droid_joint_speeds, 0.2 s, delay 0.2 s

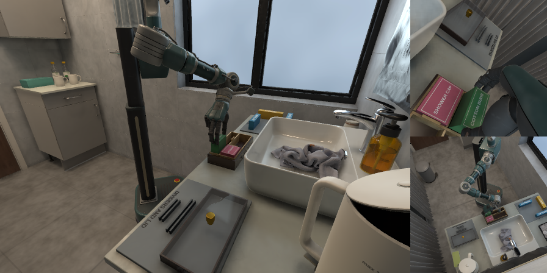R joints 76 104 -101 117 62 -99 153, 228 -535 104, 2 -1 -100, -71 -71 -1, 67, tips 15 6 124, 24 88 126, 7 88 125, -9 38 59, -21 39 53. Torso joints 718. Base. Camera -28 -1190 426, 26 87 -42, 96 -28 0

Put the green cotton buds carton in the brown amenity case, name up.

[0.00, 0.00, 0.00, 0.00, 0.00, 0.00, 0.00, 0.46, 0.000, 0.000, 0.000, 0.000, 0.000, 0.000, 0.000, 0.000, 0.000, 0.000, 0.000, 0.000, 0.000, 0.000, 0.000, 0.000, 0.000, 0.000, 0.00]
